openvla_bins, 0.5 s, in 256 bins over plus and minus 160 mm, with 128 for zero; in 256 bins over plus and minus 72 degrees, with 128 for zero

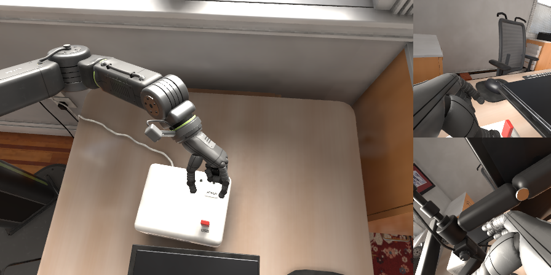R -479 342 270, 42 -70 58, 88 48 -6, 81, tips 13 -10 103, 18 89 104, 3 90 105, -11 90 102, -24 88 86. L 2 106 586, -6 94 34, -98 -13 17, 29, tips 12 -11 104, 13 -68 106, 5 -36 62, -8 -34 55, -18 -33 50. Camera 781, -3 -38 -93

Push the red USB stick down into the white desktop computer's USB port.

128 128 128 128 128 128 255 128 128 128 128 128 128 128 128 128 128 128 128 128 128 128 128 126 127 128 128 128 91 128 128 128 128 128 128 128 128 128 128 128 128 128 128 128
